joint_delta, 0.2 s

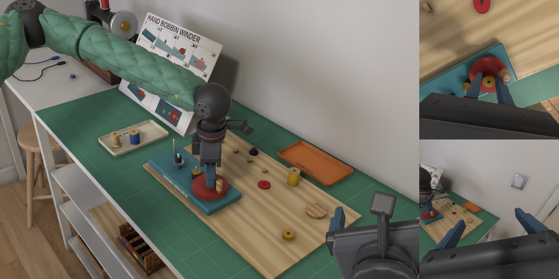R joints 13 56 20 138 -114 60 -10, 626 -397 300, 89 42 -17, 45 -79 43, 110. L joints 108 32 -109 109 -78 77 26, 714 39 66, 0 0 -100, -73 -69 0, 30. Torso joints 498. Camera 129 -547 716, 59 60 -54, 71 -70 1

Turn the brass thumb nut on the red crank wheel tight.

R498499500500499499499500 L487503514501491511263484 T502
